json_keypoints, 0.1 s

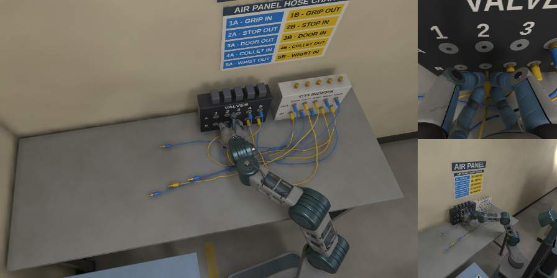R 741 35 74, 71 -15 -68, -62 -58 -52, 14, tips 0 -16 158, 16 0 158, 0 17 158, -17 0 158. Base. Camera 176 332 1226, 43 -16 -89, -33 -94 1
{"arm": {"points": [655.1, 53.6, 156.5, 751.3, 45.4, 83.3, 730.0, 25.4, 65.5], "thumb": [0.0, -15.7, 157.9], "index": [15.7, 0.0, 157.8], "middle": [0.0, 17.4, 158.1], "ring": [-17.2, 0.0, 158.1]}, "base": [0.0, 0.0, 0.000]}

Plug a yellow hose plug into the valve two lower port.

{"arm": {"points": [655.1, 54.2, 156.3, 747.0, 42.0, 79.5, 734.5, 30.2, 69.0], "index": [15.8, 0.0, 157.7], "middle": [0.0, -4.6, 146.1], "ring": [5.8, 0.0, 145.2]}, "base": [-0.1, 0.0, 0.000]}
